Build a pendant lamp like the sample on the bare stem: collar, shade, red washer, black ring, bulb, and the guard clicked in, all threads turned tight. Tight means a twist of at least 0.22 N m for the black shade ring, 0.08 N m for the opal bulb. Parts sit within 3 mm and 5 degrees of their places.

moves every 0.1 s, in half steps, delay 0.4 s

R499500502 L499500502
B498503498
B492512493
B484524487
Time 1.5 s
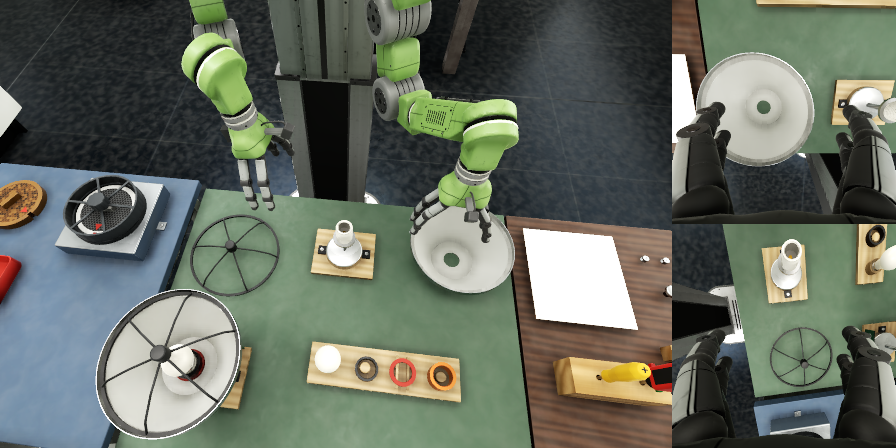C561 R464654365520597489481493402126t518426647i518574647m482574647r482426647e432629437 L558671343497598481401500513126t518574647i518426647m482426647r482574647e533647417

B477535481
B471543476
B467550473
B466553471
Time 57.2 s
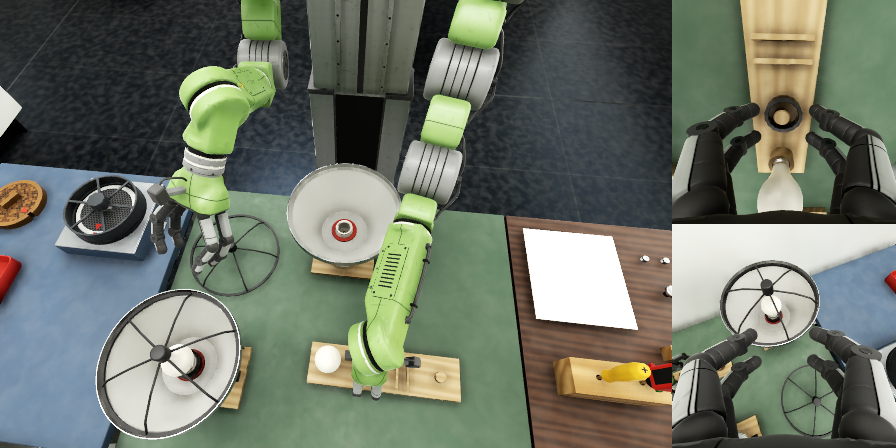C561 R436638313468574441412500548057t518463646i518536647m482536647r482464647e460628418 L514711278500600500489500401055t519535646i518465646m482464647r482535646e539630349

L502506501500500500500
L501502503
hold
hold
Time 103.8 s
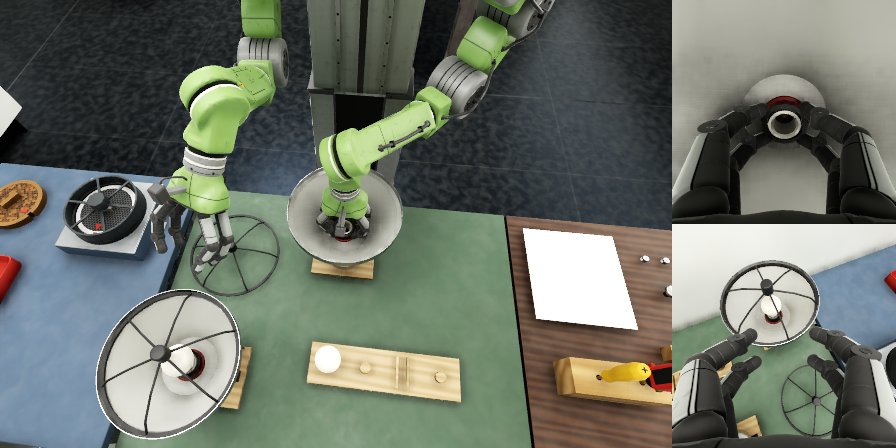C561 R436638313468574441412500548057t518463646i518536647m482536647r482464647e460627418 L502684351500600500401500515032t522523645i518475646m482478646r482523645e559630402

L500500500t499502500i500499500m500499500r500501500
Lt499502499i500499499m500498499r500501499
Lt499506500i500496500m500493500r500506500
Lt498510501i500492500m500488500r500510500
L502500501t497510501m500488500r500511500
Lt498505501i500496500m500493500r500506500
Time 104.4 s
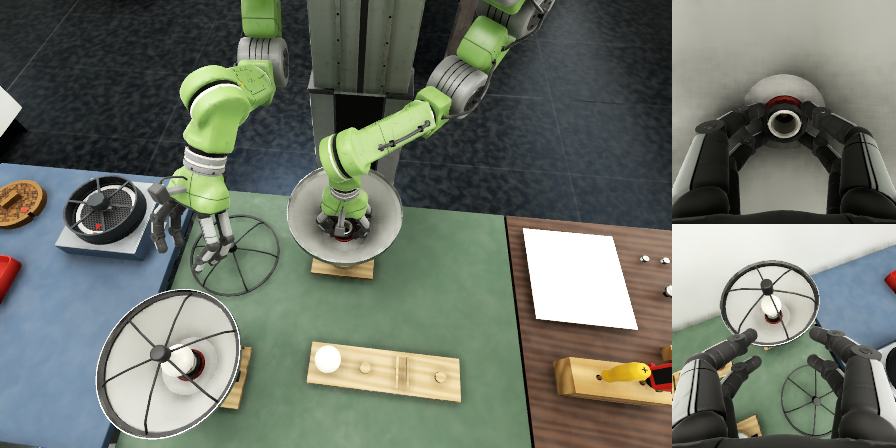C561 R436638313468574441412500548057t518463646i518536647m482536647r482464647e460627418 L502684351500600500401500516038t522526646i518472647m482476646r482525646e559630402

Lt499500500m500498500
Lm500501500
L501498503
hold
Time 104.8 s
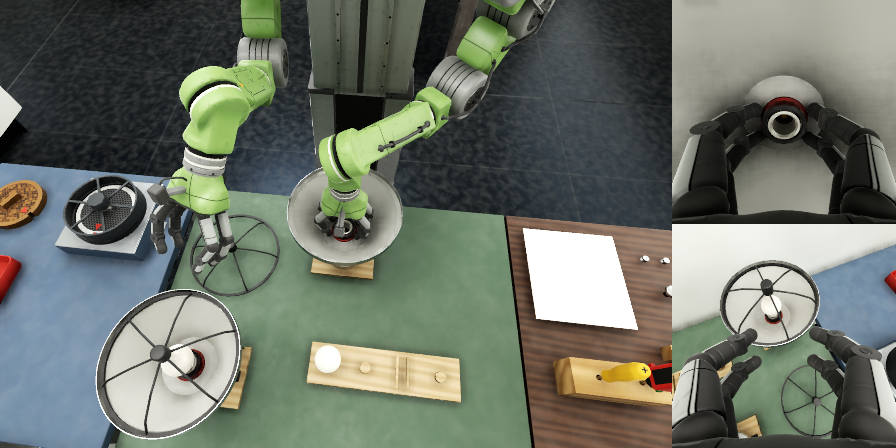C561 R436638313468574441412500548057t518463646i518536647m482536647r482464647e460627418 L502684351500600500401500516055t519536646i518465647m482465646r482535646e559630402

L499494502r500499501
L499478502t499500500
L502458501
L504438499494498504500
R504500499 L507422498489494509500
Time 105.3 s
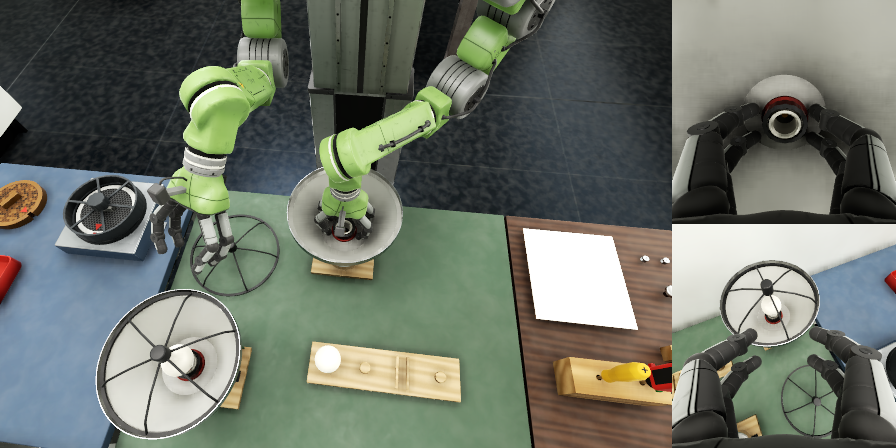C561 R436638313468574441412500548057t518463646i518536647m482536647r482464647e460627418 L502683351500600500401500516054t519535646i518465647m482465646r482536646e559629402

R522502490506494500500 L509406497485488514500
R545506477515486500500 L515396492482486515500e517490518
R570512459523476499500 L528400478479484512500e510502514
R590518447528468498500e504484415 L544414462477484507500e505502510
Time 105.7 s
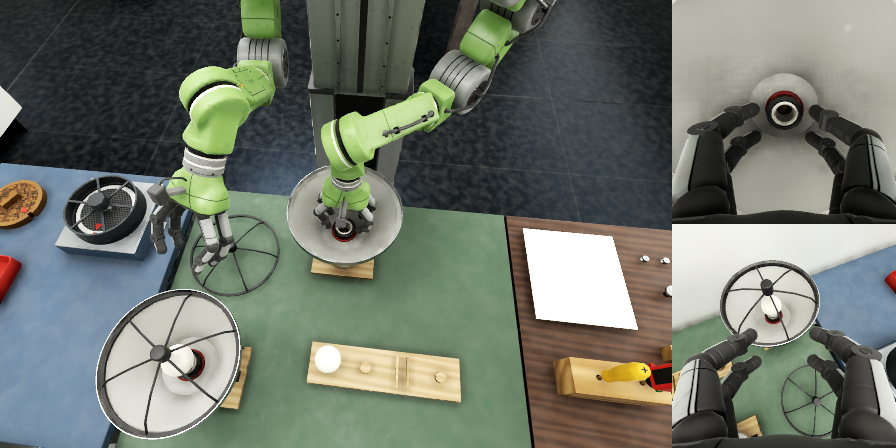C561 R436638313468574441412500548057t518463646i518536647m482536647r482464647e459627418 L503671350496600496401497514054t518535646i518465647m482465646r482535647e561626403

R599518441530464497500e512484403 L560438444477484501500e499502508
R603520441531462495500 L572460433477484495500
R603524441530460493500 L578476428476484490500
R600532442528460492500 L578482428476484488500
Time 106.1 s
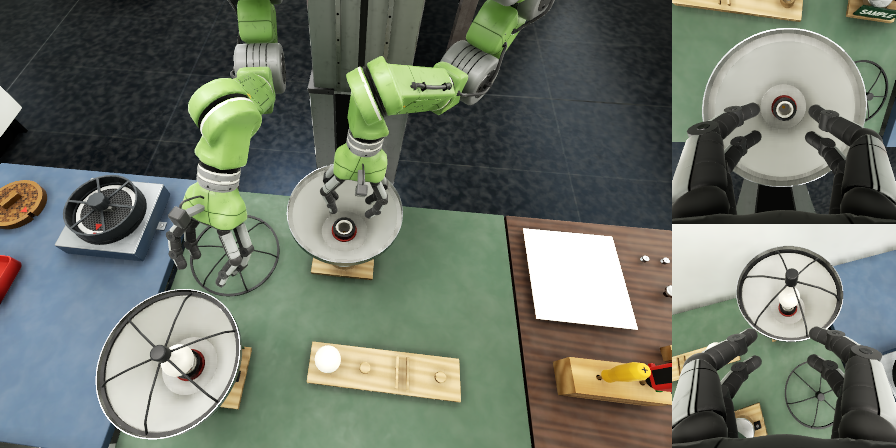C561 R450641305477583449406494533057t518463646i518536647m482536647r482464647e460624406 L508650345488597480401488504054t518535646i518465647m482465646r482535647e564625406

R593548446527460494500 L578484426476484488500
R585564452527460494500 L580484427476484488500
R570584459527464496500 L580484427476484488500
R554600469525468500500 L578484426474486490500
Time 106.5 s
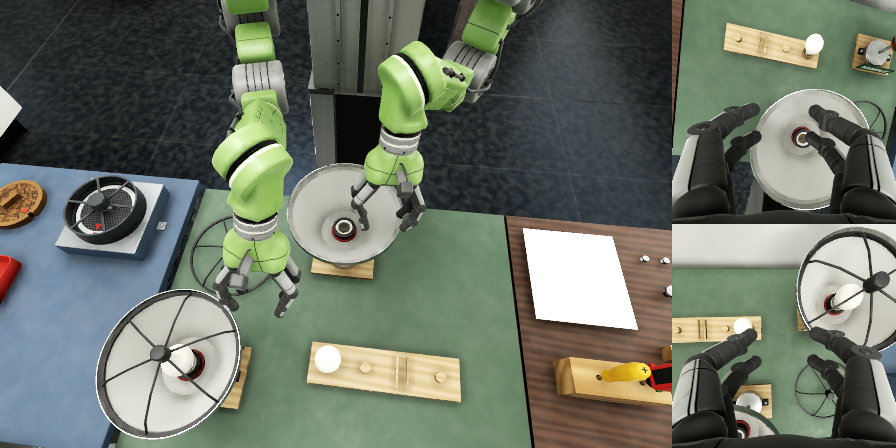C561 R472647293492593465400493504057t518463646i518536647m482536647r482464647e464618385 L524644330495593463400493495054t518535646i518465647m482465646r482535647e563626408

R539610477523472501500 L576486428474486490500
R529610482520476502500 L572486433476486490500
R518594489516480501500 L562488444479488493500
R513572494513484500500 L547490458483492495500
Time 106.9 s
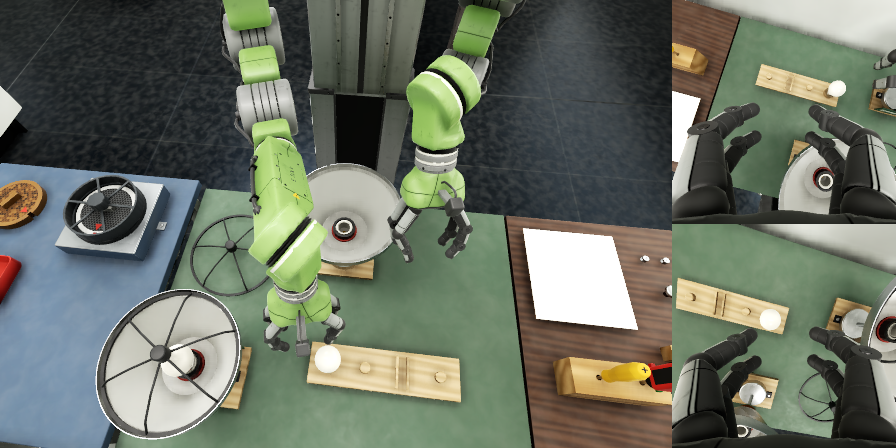C561 R488664284500599484403497477057t518463646i518536647m482536647r482464647e470615368 L541640313506585448401498484054t518535646i518465647m482465646r482535647e560629406

R508548496506490500500 L529494474489496496500
R504526499502496501500 L515496486492498498500
R501510503500498500500 L506496494496498499500
hold
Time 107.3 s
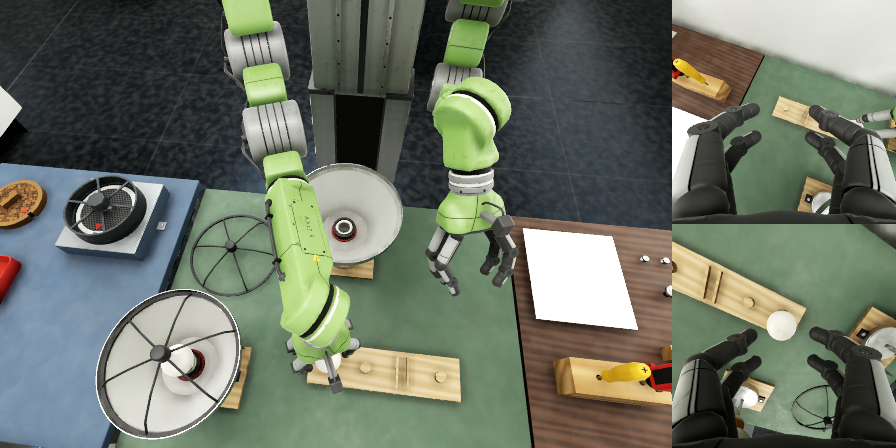C561 R493684281500600499407500462057t518463646i518536647m482536647r482464647e473615357 L554637300515577437403500477054t518535646i518465647m482465646r482535647e558633403

R497500501
hold
L499500502
hold
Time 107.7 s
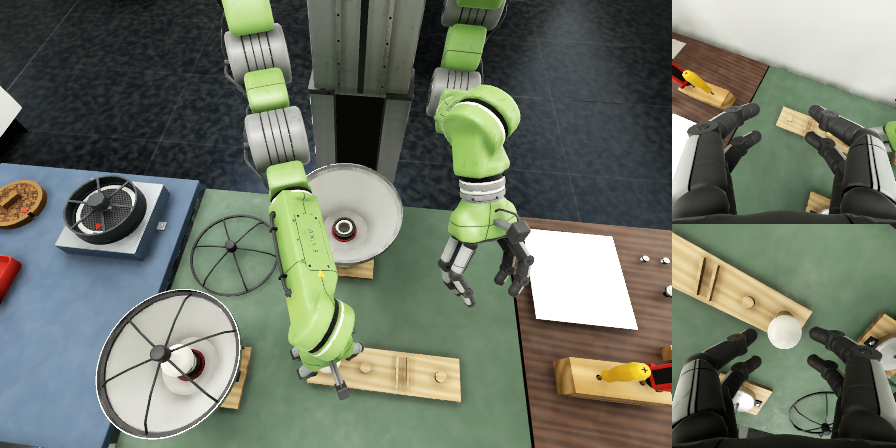C561 R493688281500600500408500460057t518463646i518536647m482536647r482464647e474615355 L557637298516574435403500475054t518535646i518465647m482465646r482535647e558633402

hold
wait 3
L497500503
R497498501
hold
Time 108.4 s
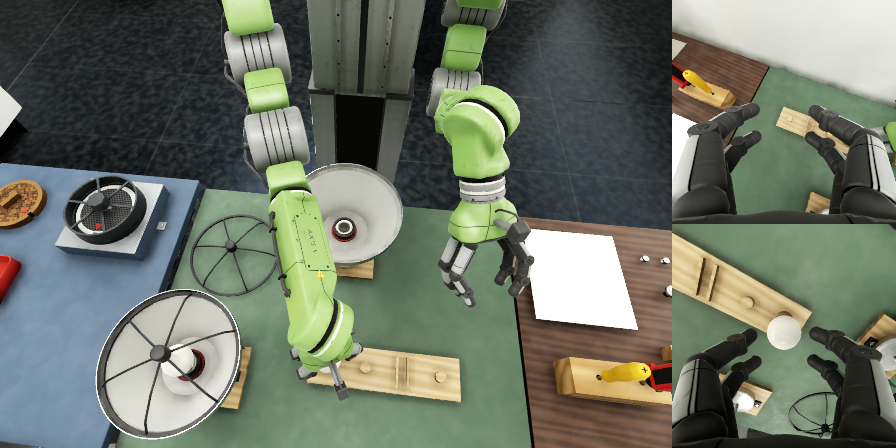C561 R493688281500600500408500460057t518463646i518536647m482536647r482464647e474615355 L557637298516574435403500475054t518535646i518465647m482465646r482535647e558633402

L499498504
hold
R499502504
R499514504
R498528506
R498530506
R499528504
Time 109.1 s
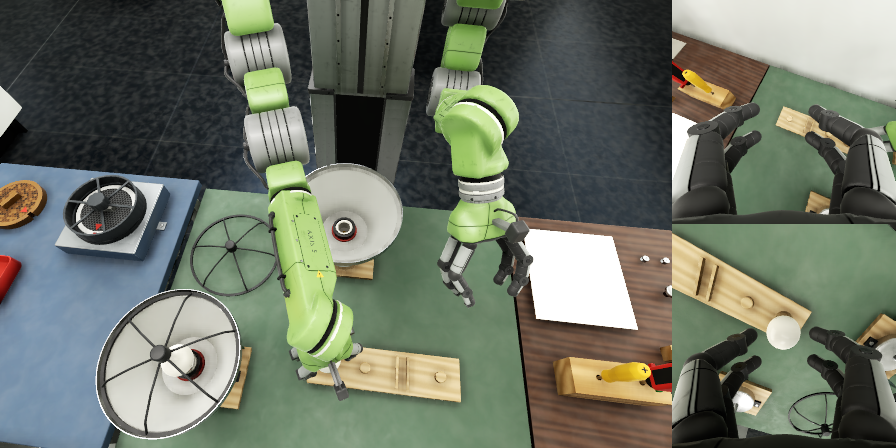C561 R493688280500600500408500460057t518463646i518536647m482536647r482464647e474615355 L556637298516574435403500475054t518535646i518465647m482465646r482535647e558633402

R499526502
R499526504
R499526504
R499522502
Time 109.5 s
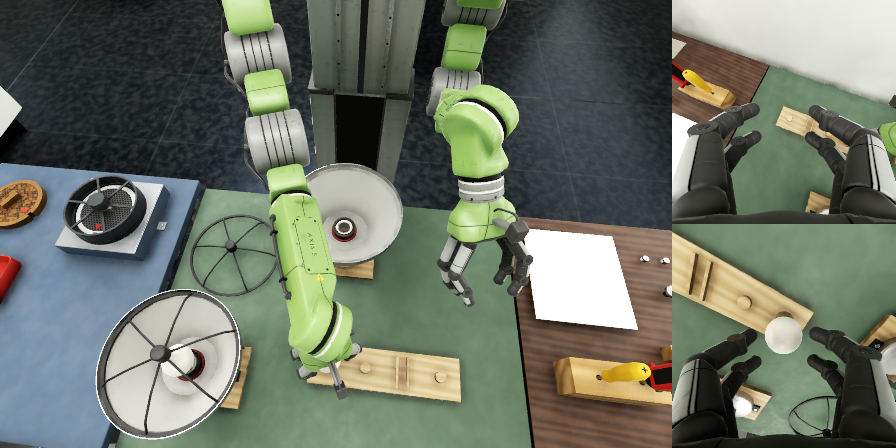C561 R493693281500600500408500460057t518463646i518536647m482536647r482464647e474617355 L556637298516574435403500475054t518535646i518465647m482465646r482535647e558633402

R497518501
R499512504
R499504502
hold
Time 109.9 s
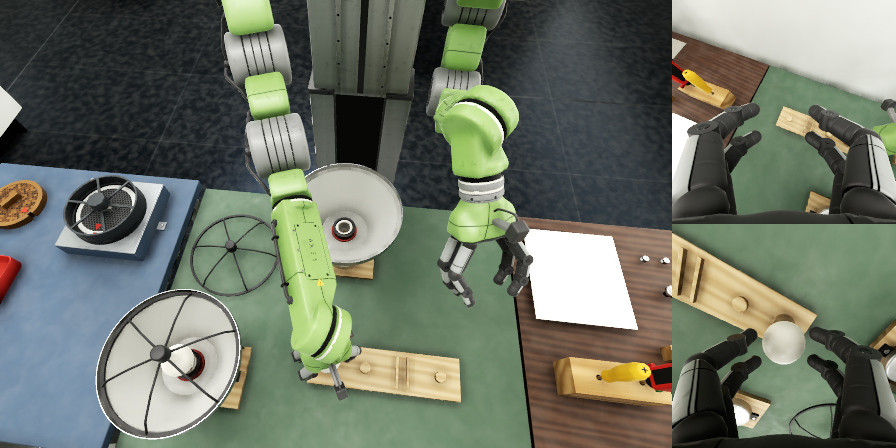C561 R493699281500600500408500460057t518463646i518536647m482536647r482464647e474619354 L556637298516574435403500475054t518535646i518465647m482465646r482535647e558633402

hold
hold
hold
Rt500505500i500495500m500495500r500505500
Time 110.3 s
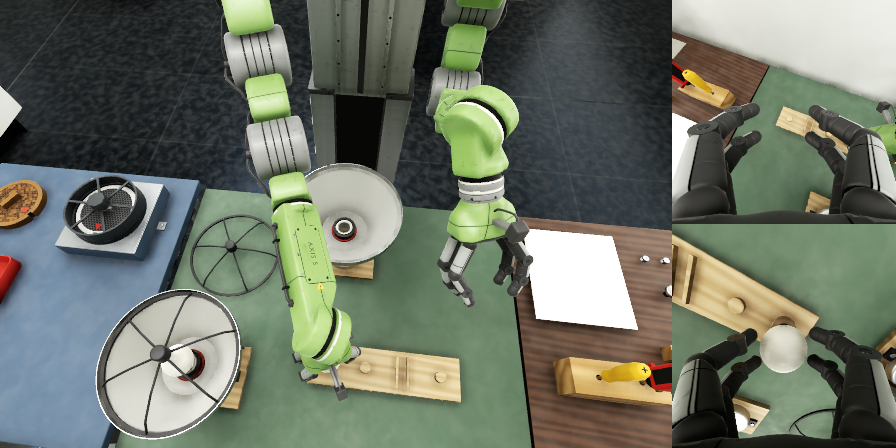C561 R493701281500600500408500460057t518463646i518536647m482536647r482464647e474619354 L556637298516574435403500475054t518535646i518465647m482465646r482535647e558633402

hold
Ri500495500m500495500r500505500
Rt500505500i500495500m500495500r500505500
Ri500495500m500495500r500505500
Rt500504500i500495500m500495500r500505500
Rt500504500i500495500m500495500r500505500
Rt500504500i500495500m500495500r500505500
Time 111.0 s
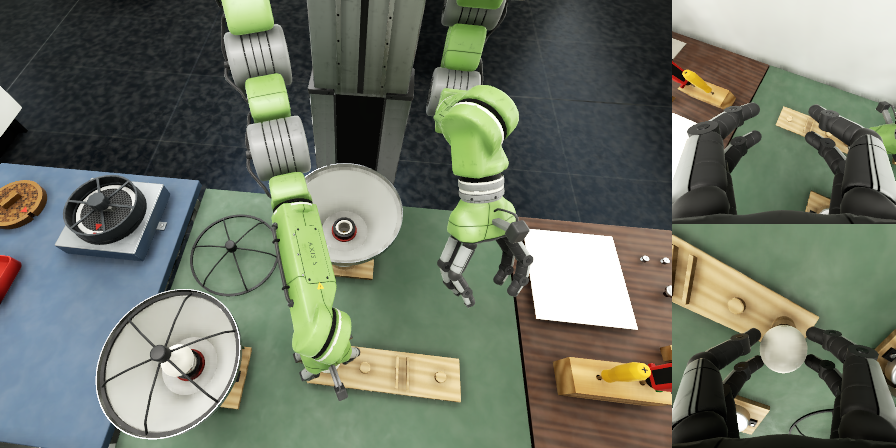C561 R493701281500600500408500460048t518468646i518532647m482532647r482468647e474619354 L556637298516574435403500475054t518535646i518465647m482465646r482535647e558633402

Rt500499500i500499500m500499500r500502500
Rt500503499i500494498m500495498r500505498
Rt500506498i500489497m500489497r500510497
Rt500509498i500488497m500488497r500512497
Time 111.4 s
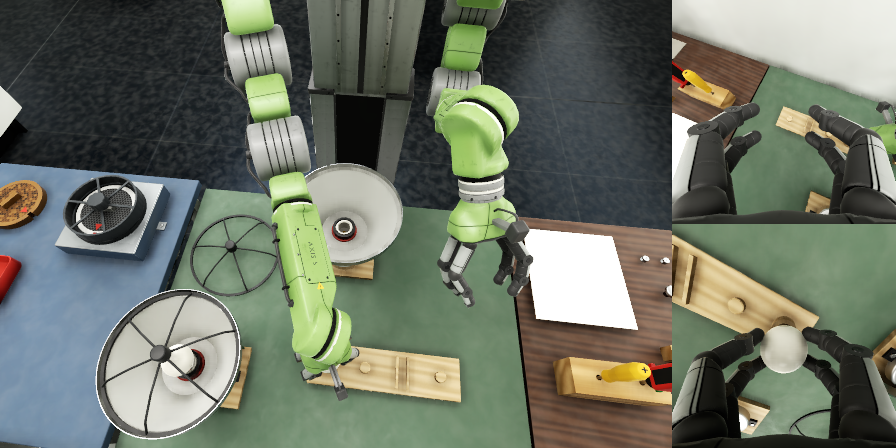C561 R493701281500600500408500460039t518472646i518527647m482527647r482473647e474619354 L556637298516574435403500475054t518535646i518465647m482465646r482535647e558633402

R499488502t500506499i500491498m500492498r500509498
R499466502
R499446502r500509498
R499438504
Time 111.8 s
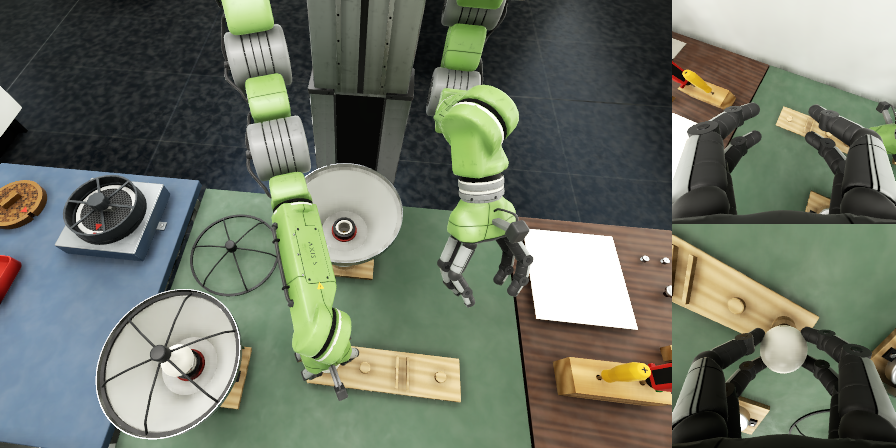C561 R493701281500600500408500460037t519473646i518526646m482525646r482474646e474619354 L556637298516574435403500475054t518535646i518465647m482465646r482535647e558633402

R499428508496498499500t500506498i500490497m500491498r500511497
R500416515487496496500t500507498i500489497m500490497r500512496
R500404521480496496500t500508498i500487496m500488497r500514496
R500392525476494496500
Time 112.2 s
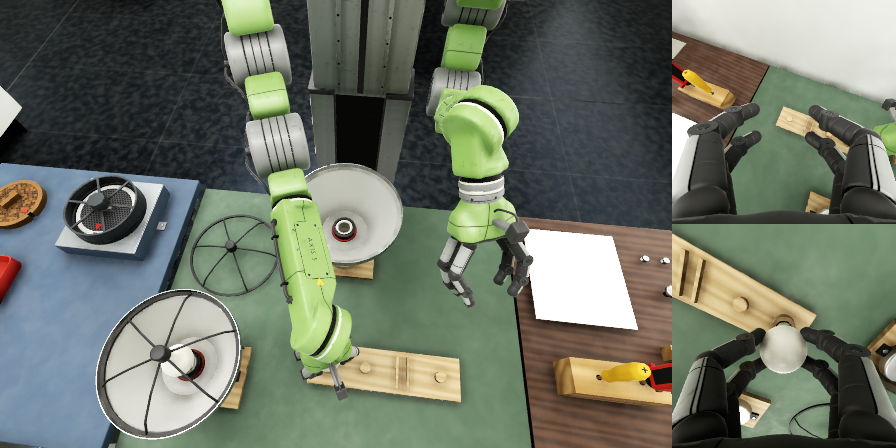C561 R493694281500600499408500460036t519473646i518525646m482525646r482474646e474617356 L556637298516574435403500475054t518535646i518465647m482465646r482535647e558633402

R501384530472492495500
R502384532472492495500
R503390543475492494500
R505398558478492495500
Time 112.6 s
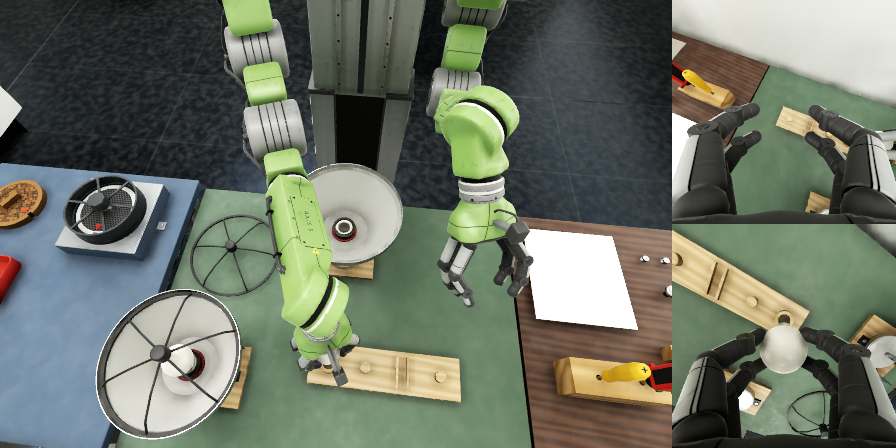C561 R493675283503599489409497458035t519474646i518525646m482525646r482475646e471618367 L556637298516574435403500475054t518535646i518465647m482465646r482535647e558633402

R507414576484492497500e487506567 Le501498498
R510430593489492496500
R512448607494492498500
R514462614499492497500
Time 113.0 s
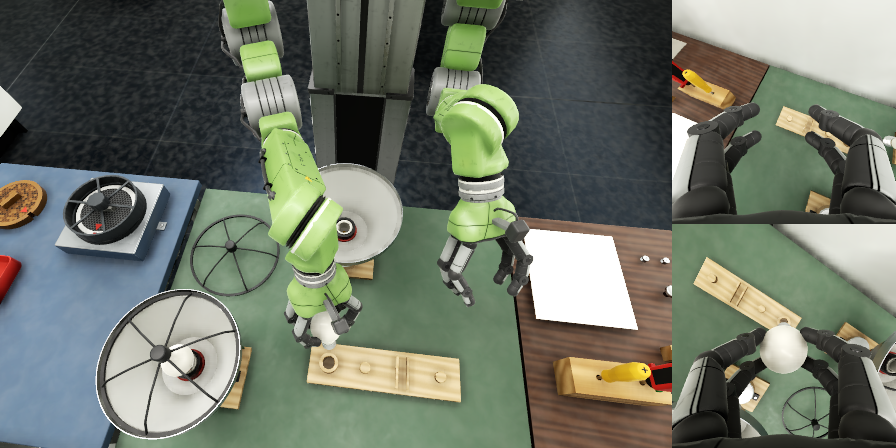C561 R494652291508595469412492454035t519474646i518525646m482524646r482475646e468617382 L556637298516574435403500475054t518535646i518465647m482465646r482535647e558633402

R513476616504490499500
R515490618508490501500
R515504618513492500500
R513520616518494502500
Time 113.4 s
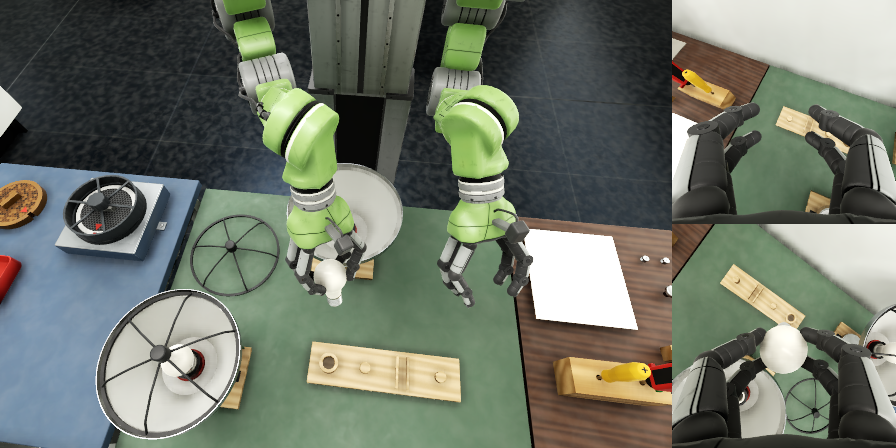C561 R496638310512592462414490450035t519474646i518525646m482524646r482475646e464619399 L556637298516574435403500475054t518535646i518465647m482465646r482535647e558633402

R513540599523494505500
R510558573526494510500
R508572549527496513500
R505578529527498513500
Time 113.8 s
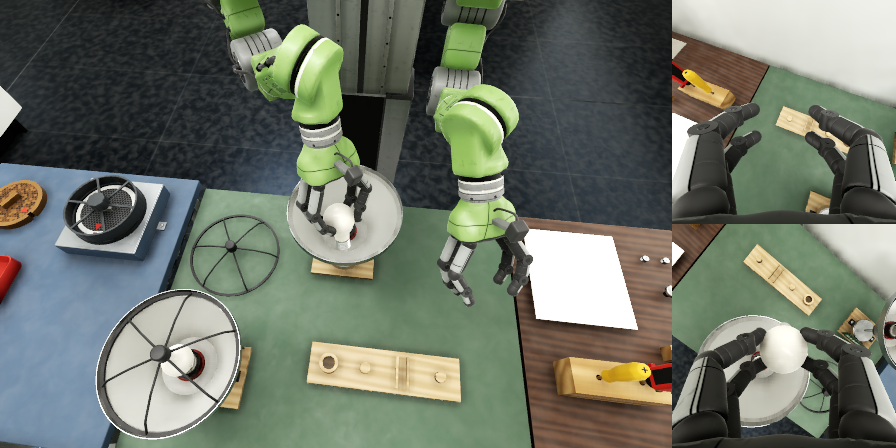C561 R500636335515593467417493444035t519474646i518525646m482524646r482475646e458618414 L556637298516574435403500475054t518535646i518465647m482465646r482535647e558633402

R504574514524498512500
R501568504520498511500
R500552500516498509500
R500532500511500506500
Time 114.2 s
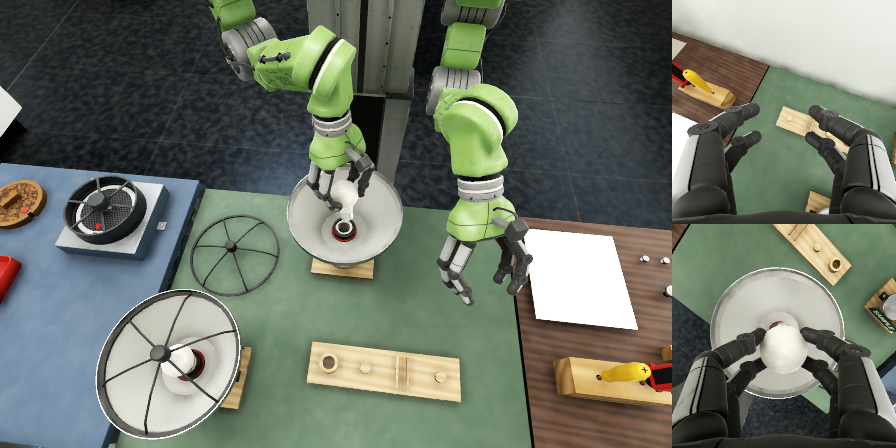C561 R502649349508599485420498441035t519474646i518525646m482524646r482475646e456618416 L556637298516574435403500475054t518535646i518465647m482465646r482535647e558633402

R499516502
R499506502500500500500
hold
R499498502
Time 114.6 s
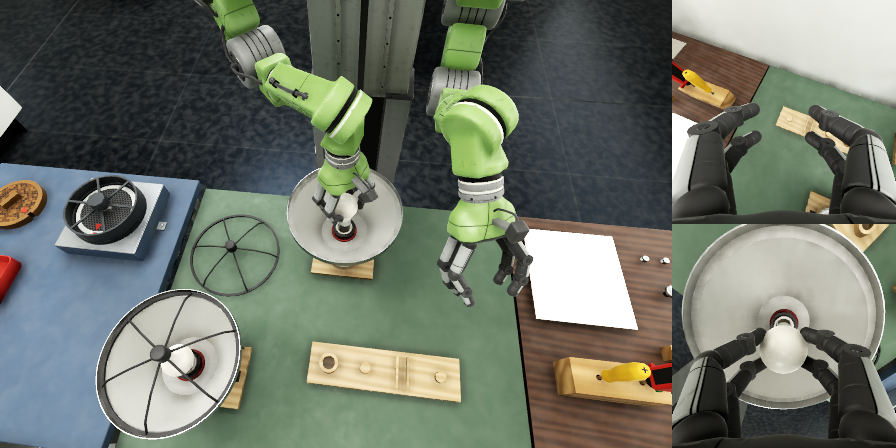C561 R502662350501600499420500440035t519474646i518525646m482524646r482475646e459619411 L556637298516574435403500475054t518535646i518465647m482465646r482535647e558633402

hold
hold
R499500502
R499504502
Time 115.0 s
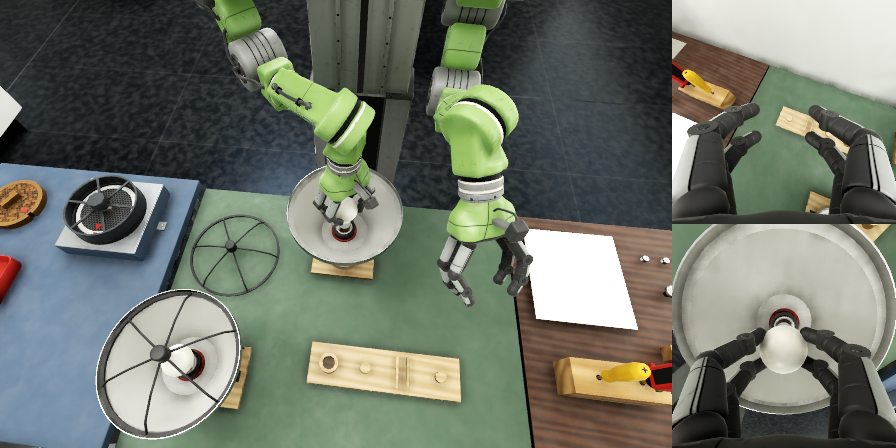C561 R502663350500600500420500440035t519474646i518525646m482524646r482475646e459620411 L556637298516574435403500475054t518535646i518465647m482465646r482535647e558633402

R500508500e500514500 Le500498500
R500510500e501520498 Le500496500
R499510502
R499510502
R499510502
R499510502
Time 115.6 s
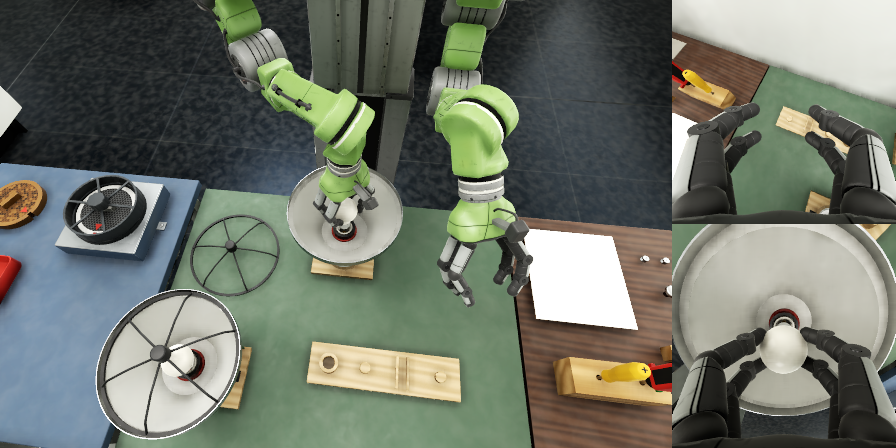C561 R502665350500600500420500440035t519474646i518525646m482524646r482475646e459622411 L556637298516574435403500475054t518535646i518465647m482465646r482535647e558633402

R499510502
R499512502
R500510500
R502510501
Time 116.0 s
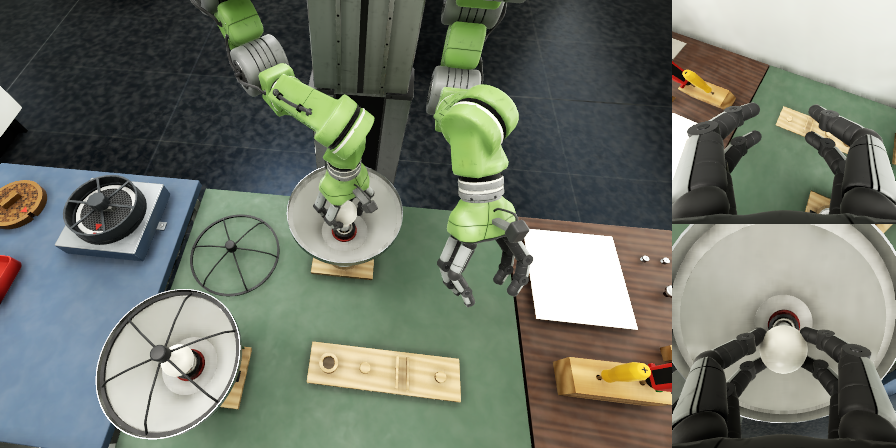C561 R502667350500600500420500440035t519474646i518525646m482524646r482475646e459624411 L556637298516574435403500475054t518535646i518465647m482465646r482535647e558633402

R499508502
R499498502t499507498i501488497m501489497r501513497
hold
Ri501488497m501489497r501513496
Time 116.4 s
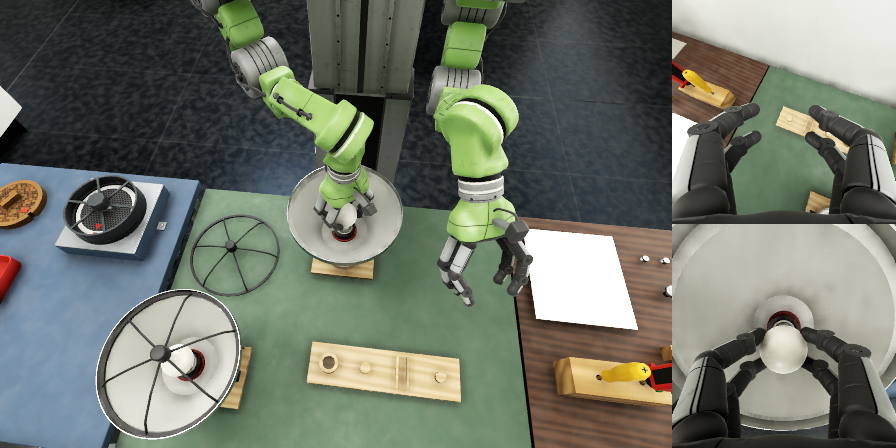C561 R502670350500600500420500440035t519474646i518525646m482524646r482475646e459625412 L556637298516574435403500475054t518535646i518465647m482465646r482535647e558633402

Ri501488497m501489497r501513496
Ri501488497m501489497r501513496
Ri501488497m501489497r501513496
Rt499506498i501490497m501491497r501511497
